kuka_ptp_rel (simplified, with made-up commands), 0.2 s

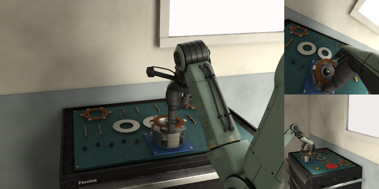R joints -1 7 130 -12 -104 25, 547 -7 84, 0 11 -99, 88 -47 -5, 72, tips 18 -5 149, 19 118 150, 8 53 77, -13 51 68. Torso joints 747. Base. Camera -142 362 476, 87 -34 -37, -37 -93 0

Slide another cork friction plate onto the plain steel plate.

PTP_REL {A1 1.55, A2 1.14, A3 -2.13, A4 2.60, A5 -1.84, A6 0.03}
GRIP(56.8)
